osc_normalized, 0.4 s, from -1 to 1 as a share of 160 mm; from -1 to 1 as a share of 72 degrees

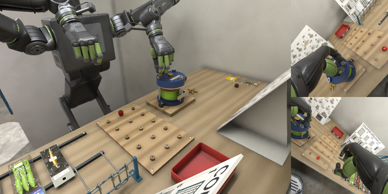R 385 -121 233, 0 0 -100, 100 8 0, 13, tips 18 27 106, 18 67 108, 6 43 74, -10 40 66, -22 39 60. L 466 115 158, 0 0 -100, -95 31 0, 19, tips 14 -30 124, 24 -64 125, 6 -63 125, -10 -40 62, -22 -39 57. Base. Camera 919 -343 408, -67 55 -49, 66 75 -7

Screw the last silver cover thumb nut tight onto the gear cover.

[-0.001, -0.001, 0.000, 0.000, 0.000, 0.000, 0.72, 0.000, 0.000, 0.000, 0.000, 0.000, 0.000, 0.000, 0.000, 0.000, 0.000, 0.000, 0.000, 0.000, 0.000, 0.000, -0.004, -0.012, -0.017, -0.002, -0.004, 0.634, 0.60, 0.000, 0.000, 0.000, 0.000, 0.000, 0.000, 0.000, 0.000, 0.000, 0.001, 0.003, 0.016, -0.002, -0.001, 0.015, 0.000, 0.000, 0.000]
